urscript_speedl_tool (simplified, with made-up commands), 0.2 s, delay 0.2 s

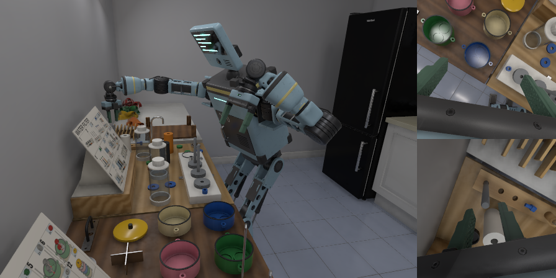R -587 457 1612, 0 100 0, 62 0 79, 36. L 89 274 922, -38 90 -23, -53 -1 85, 110. Base. Camera 654, 0 33 94, 100 -1 0

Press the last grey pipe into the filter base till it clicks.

right: speedl(in_tool([0.000, 0.000, 0.000, 0.00, 0.00, 0.00]), a=5)
right: rq_move(172)
left: speedl(in_tool([0.000, 0.000, 0.000, 0.00, 0.00, 0.00]), a=5)
left: rq_move(0)
set_base([0.000, 0.000, 0.00])
